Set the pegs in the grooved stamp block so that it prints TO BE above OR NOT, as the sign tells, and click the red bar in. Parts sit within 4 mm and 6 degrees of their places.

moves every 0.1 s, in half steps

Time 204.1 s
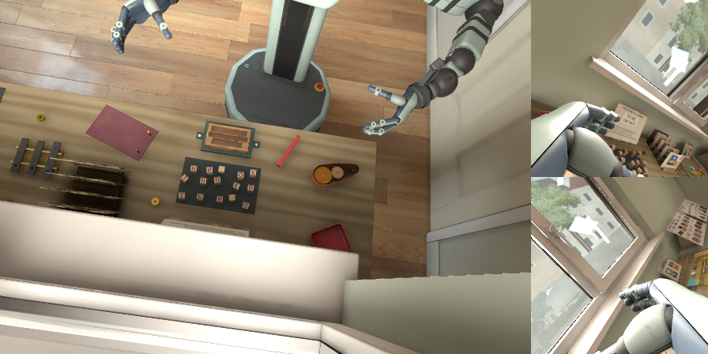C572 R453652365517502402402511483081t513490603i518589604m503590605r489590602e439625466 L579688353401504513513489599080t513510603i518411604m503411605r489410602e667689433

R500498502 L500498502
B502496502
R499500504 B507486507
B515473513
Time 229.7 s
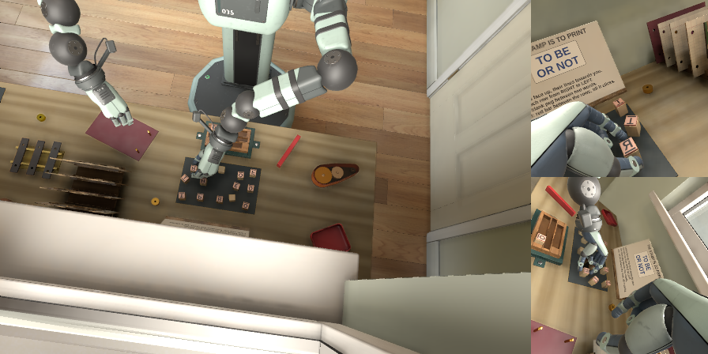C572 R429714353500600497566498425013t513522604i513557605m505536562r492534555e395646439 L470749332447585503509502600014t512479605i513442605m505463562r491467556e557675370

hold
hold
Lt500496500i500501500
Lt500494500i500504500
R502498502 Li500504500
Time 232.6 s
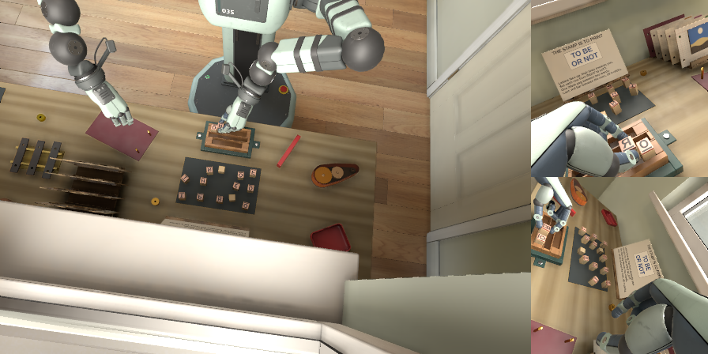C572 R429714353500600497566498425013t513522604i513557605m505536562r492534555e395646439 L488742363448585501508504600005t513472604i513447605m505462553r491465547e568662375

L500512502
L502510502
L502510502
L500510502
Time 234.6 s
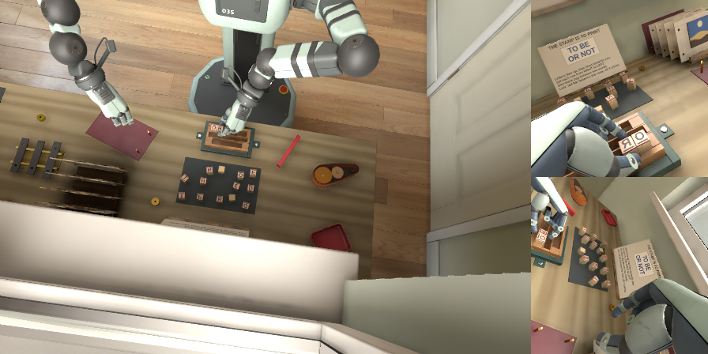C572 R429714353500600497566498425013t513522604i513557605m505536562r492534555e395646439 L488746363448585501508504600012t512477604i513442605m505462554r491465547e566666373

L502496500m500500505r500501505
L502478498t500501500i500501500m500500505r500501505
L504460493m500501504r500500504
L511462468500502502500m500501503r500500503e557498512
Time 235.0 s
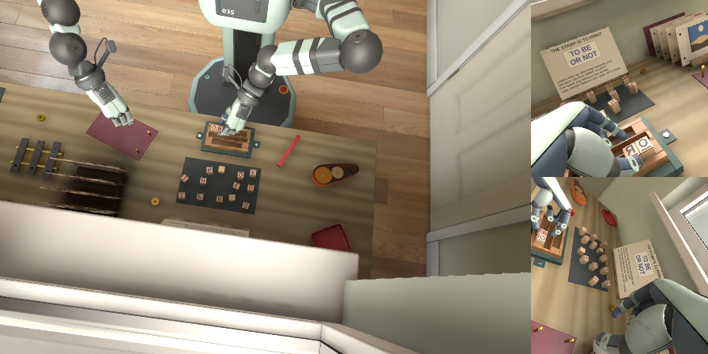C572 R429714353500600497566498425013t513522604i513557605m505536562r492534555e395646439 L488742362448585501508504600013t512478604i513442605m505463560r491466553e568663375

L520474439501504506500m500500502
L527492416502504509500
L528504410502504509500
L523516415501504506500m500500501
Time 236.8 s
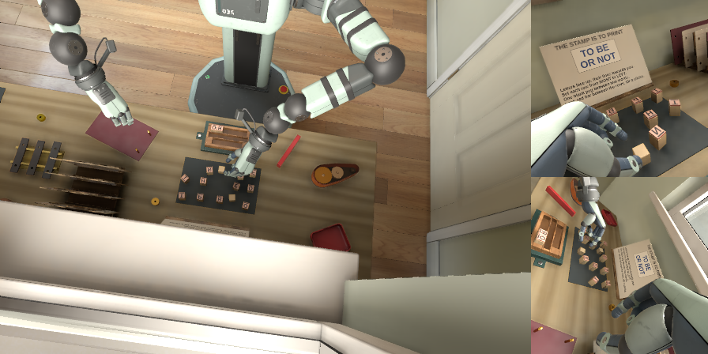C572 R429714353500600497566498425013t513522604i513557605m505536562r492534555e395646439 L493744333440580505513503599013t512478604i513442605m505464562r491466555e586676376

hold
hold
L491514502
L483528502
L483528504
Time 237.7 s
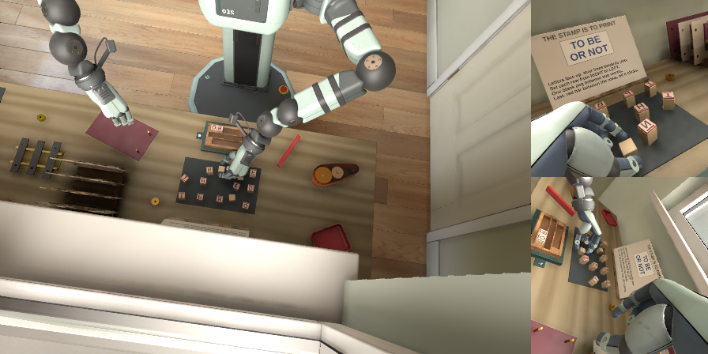C572 R429714353500600497566498425013t513522604i513557605m505536562r492534555e395646439 L489750333440580505513503599013t512478604i513442605m505464562r491466555e581680373

hold
Lt500497500i499504500
Lt501498500i500502500
Lt501494499i501506499m500500499r500500499
Lt500498500i500503500m499500500r500500501
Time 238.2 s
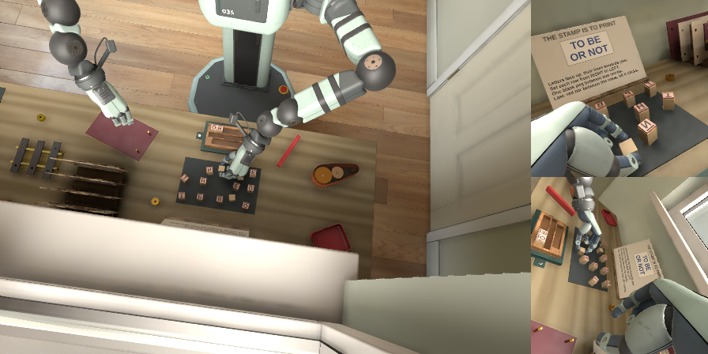C572 R429714353500600497566498425013t513522604i513557605m505536562r492534555e395646439 L489750333440580505513503599008t513476604i513446605m505464562r491466555e581680373

Li500502500m499500500r500500501
Lt500496499i500505498m500500499r500500499
Lt501491498i502510497m501500497r500500497
Lt501490497
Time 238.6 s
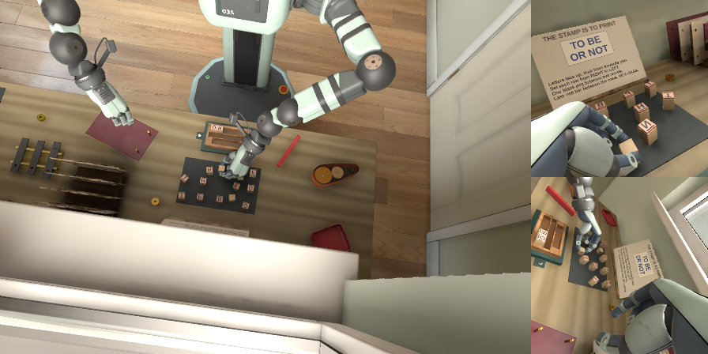C572 R429714353500600497566498425013t513522604i513557605m505536562r492534555e395646439 L489750333440580505513503599006t513475604i513448605m505464561r491466554e581680373

L502486502t501489497i502509497m500500497r500500498
L502466502i501510497m500500497r500500498e507484506
L503448515r500500498e508476508
L504440536m500500497r500500498
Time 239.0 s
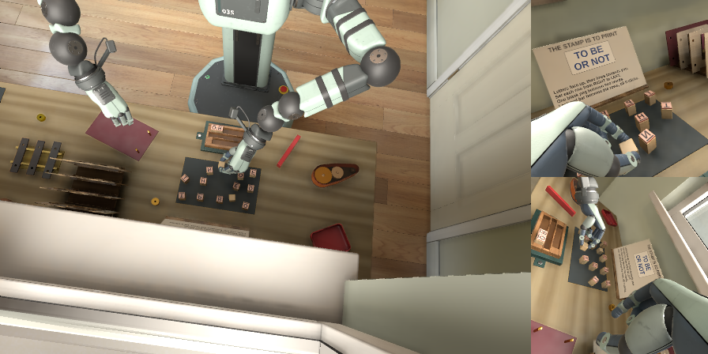C572 R429714353500600497566498425013t513522604i513557605m505536562r492534555e395646439 L490742335440580505513503599005t513474604i513448605m506463557r491466551e583677375

L507450561
L510474584500498500500m500500498r500499498
L512494593
L513502591m500499498r500499498
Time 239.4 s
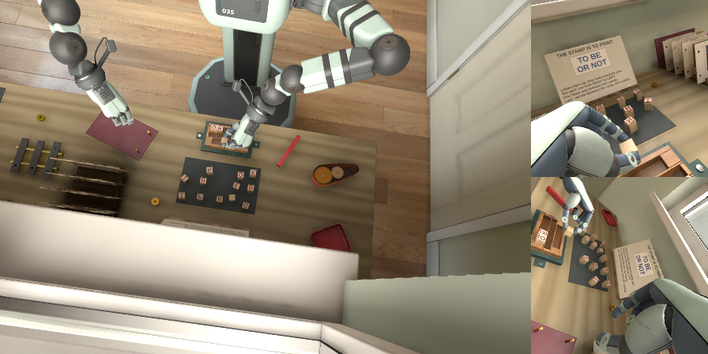C572 R429714353500600497566498425013t513522604i513557605m505536562r492534555e395646439 L492738352440580504512503599005t513474604i513448605m506463555r491465549e586670378

L510506576
L506510557e491502496
L504508536r500499499e491504496
Le495502497
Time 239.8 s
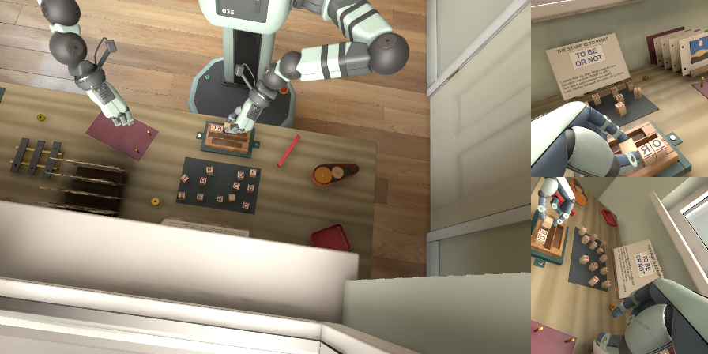C572 R429714353500600497566498425013t513522604i513557605m505536562r492534555e395646439 L493740363440580504512503599006t513474604i513448605m506462553r491464547e585669377

hold
hold
L500508502500498498500
L498518502503496497500
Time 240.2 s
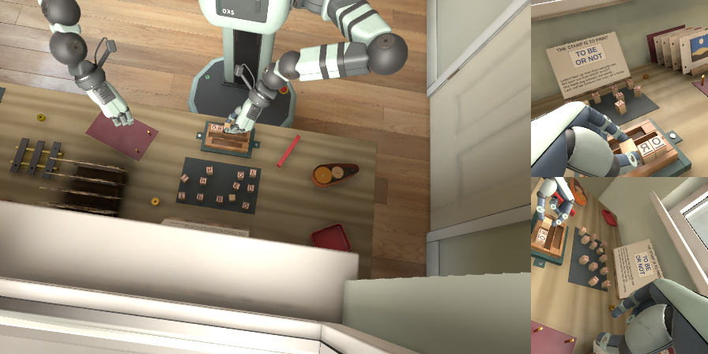C572 R429713353500600497566498425013t513522604i513557605m505536562r492534555e395646439 L493741363441580504511503599006t513474604i513448605m506462553r491464547e584669377

L496520501
L498516500
L502512500
L502510502
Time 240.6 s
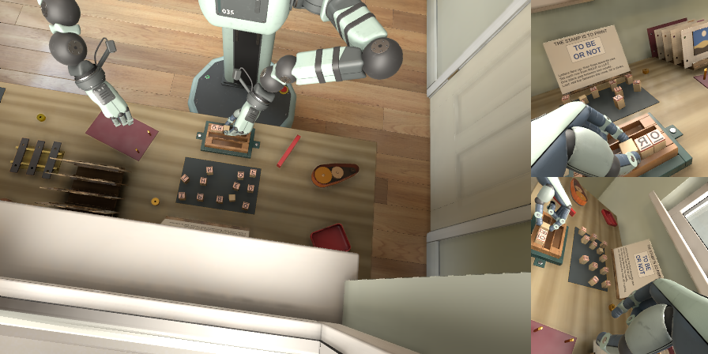C572 R429714353500600497566498425013t513522604i513557605m505536562r492534555e395646439 L492744362441581504510502599006t513474604i513448605m506462553r491464547e582671376

L500510502
L498508502
L500506502
L499506504
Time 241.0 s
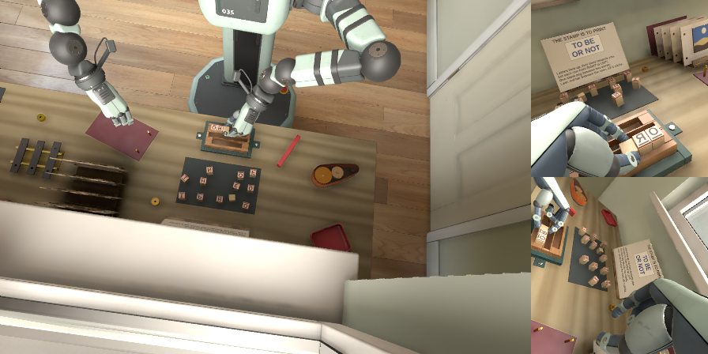C572 R429714353500600497566498425013t513522604i513557605m505536562r492534555e395646439 L492746362441581504510502599006t513474604i513448605m506462553r491464547e581673375

hold
hold
hold
Lt500495499i500505499
Lt500501500i500501500
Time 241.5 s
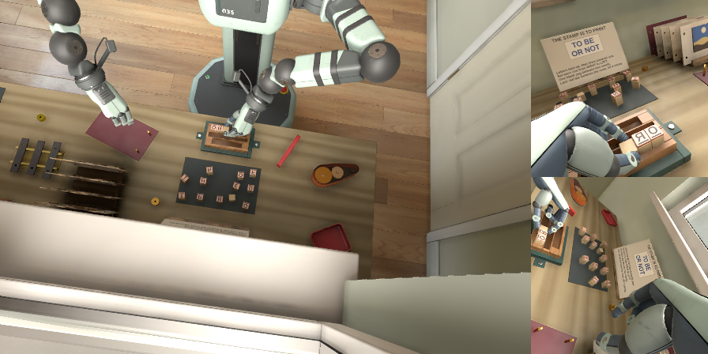C572 R429714353500600497566498425013t513522604i513557605m505536562r492534555e395646439 L492747362441581504510502599006t513474604i513448605m506462553r491464547e581673375

Li500499500
Lt500501500
Lt500501500i500499500
Lt500502500
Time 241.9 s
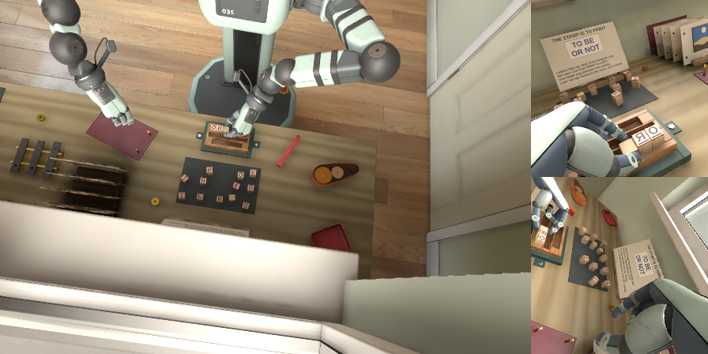C572 R429714353500600497566498425013t513522604i513557605m505536562r492534555e395646439 L492747362441581504510502600008t513475604i513446605m506462553r491464547e581673375

Lt499504500i500498500
hold
Lt500502500i500498500m500501502r500501503
Li500498500m500501506r500501504
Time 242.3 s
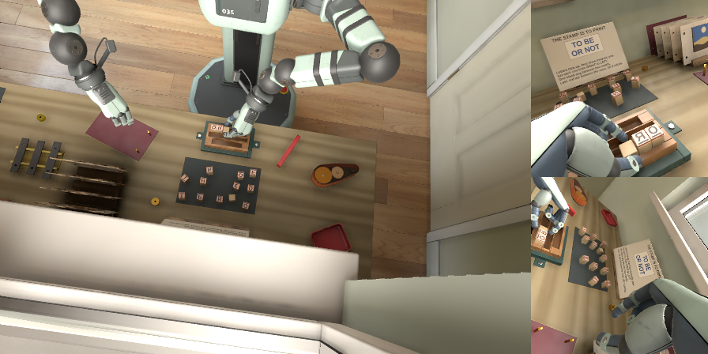C572 R429714353500600497566498425013t513522604i513557605m505536562r492534555e395646439 L492747362441581504510502599012t513479604i513444605m506463554r491464548e581673375

L502488500m500501506r500501504
L500468498m500500505r500501504
L498458481499494504500m500500504r500501504e504476509
L496462452499488506500m500500502e503488505
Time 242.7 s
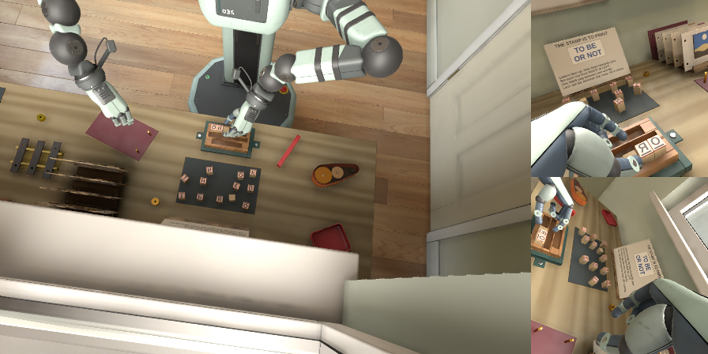C572 R429714353500600497566498425013t513522604i513557605m505536562r492534555e395646439 L492741361440580503508502600013t513479604i513443605m506464560r491466553e581669376

L493478427499484506500m500500502r500500502e500504498
L490496414498482508500e492516492
L488514415500482508500e483526486
L484520423498484508500e475530482
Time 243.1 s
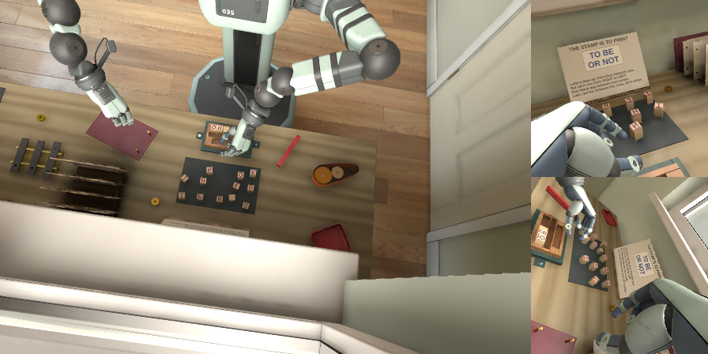C572 R429714353500600497566498425013t513522604i513557605m505536562r492534555e395646439 L489740343436577496496502600013t513479604i513443605m506464562r491466555e580672375

L483520437497486505500e473528484
L485520458499488504500
L489512477499492504500
L496504491
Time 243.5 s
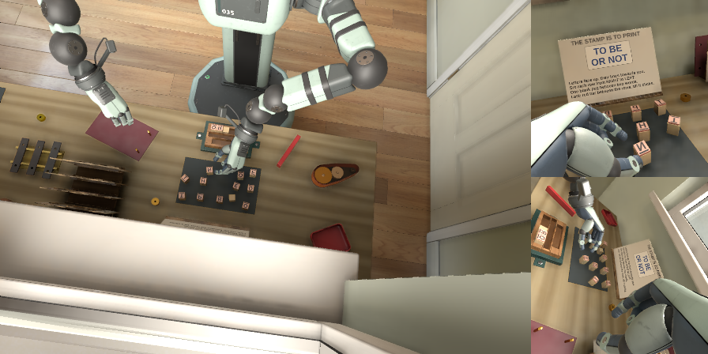C572 R429714353500600497566498425013t513522604i513557605m505536562r492534555e395646439 L486744333434575490488503599013t513479604i513443605m506464562r491466555e575676372

hold
hold
hold
L489512502
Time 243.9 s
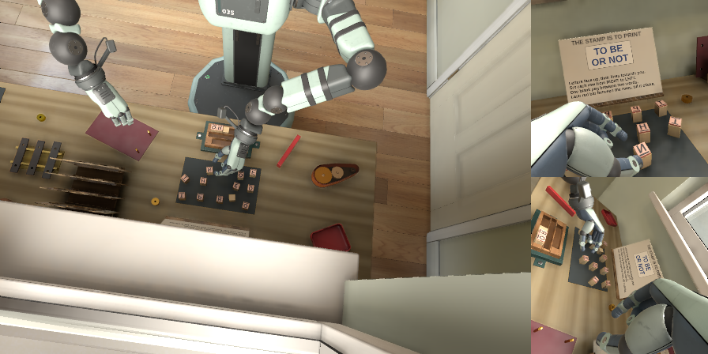C572 R429714353500600497566498425013t513522604i513557605m505536562r492534555e395646439 L485744332434574489487503599013t513479604i513443605m506464562r491466555e574677372

L480522500502502500500
L480524500
L485518501500500500500
L494508501
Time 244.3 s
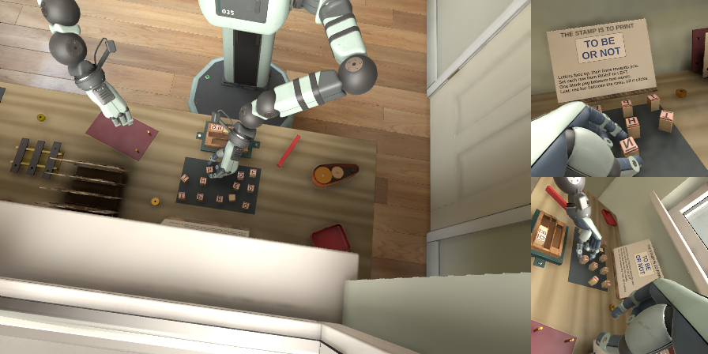C572 R429714353500600497566498425013t513522604i513557605m505536562r492534555e395646439 L481749332434574490488502599013t513479604i513443605m506464562r491466555e570680370

hold
hold
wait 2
Lt500497500i500504500
Lt500496500i500505500
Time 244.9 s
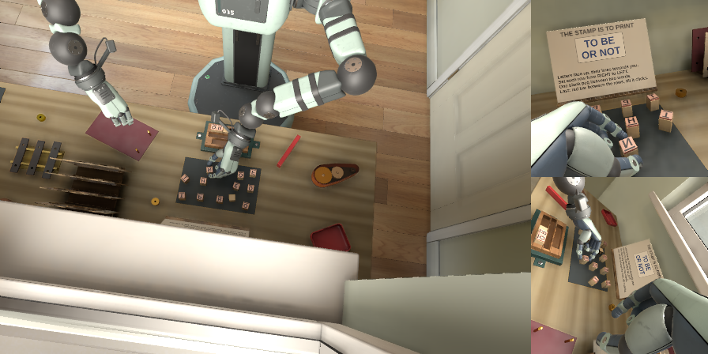C572 R429714353500600497566498425013t513522604i513557605m505536562r492534555e395646439 L481749332434574490488502599010t513477604i513444606m506464562r491466555e570680370

hold
Lt499500500
Lt500496499i501506498m500500499r500500499
Lt500491498i501510497m500500497r500500497
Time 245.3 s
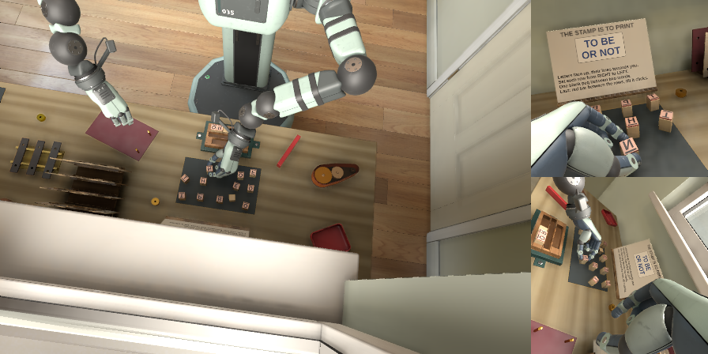C572 R429714353500600497566498425013t513522604i513557605m505536562r492534555e395646439 L481749332434574490488502599007t513476604i513448605m506464562r491466555e570680370

Lt501489497i502511496
Lm500500497
L502486502m500500497r500500498
L502462502r500500498
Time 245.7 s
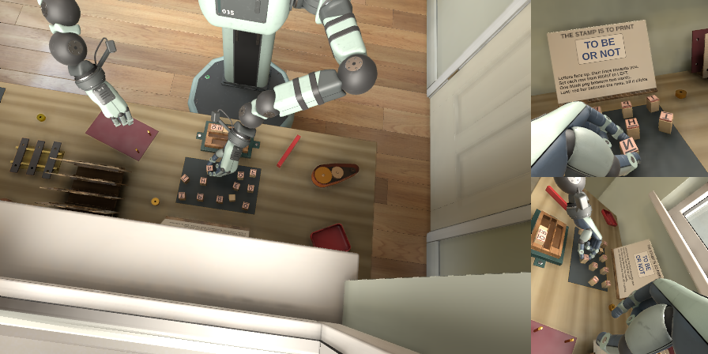C572 R429714353500600497566498425013t513522604i513557605m505536562r492534555e395646439 L481747332434574490488502599005t513475604i514449605m506464558r491466552e570679370

L509444516498504500500m500500497r500500498
L522440540498512500500
L537456563500516500500m500500497r500499498
L550478582500518500500e574494526
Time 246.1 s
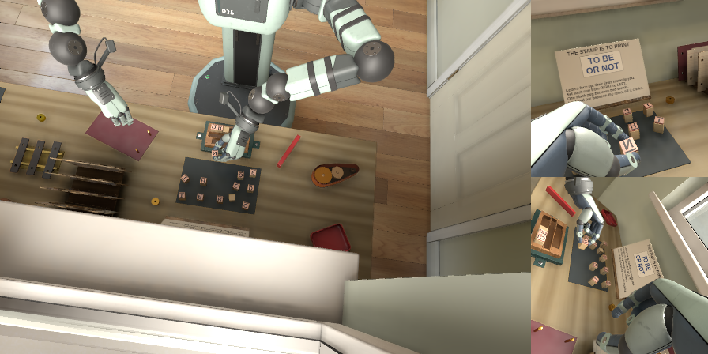C572 R429714353500600497566498425013t513522604i513557605m505536562r492534555e395646439 L486737342434575495496503600005t513474604i514449605m506464555r491465549e577671374

L552496589500520500500
L549500586500518502500m500499499r500499498
L541504574500516500500
L530508558502512500500
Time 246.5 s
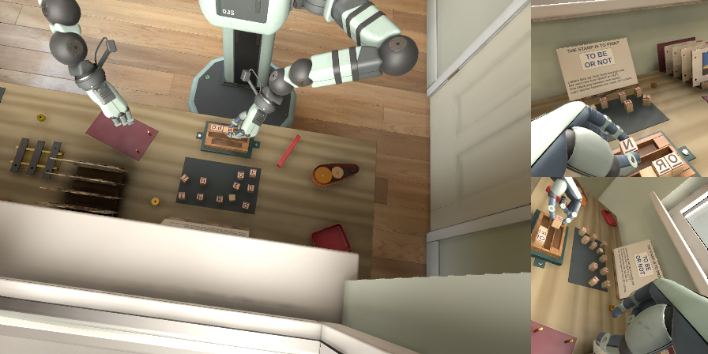C572 R429713353500600497566498425013t513522604i513557605m505536562r492534555e395646439 L496738359433575503509504600006t513474604i514449605m506463553r491464547e592673380

L517508534502508500500
L509504516
hold
hold
L500500500
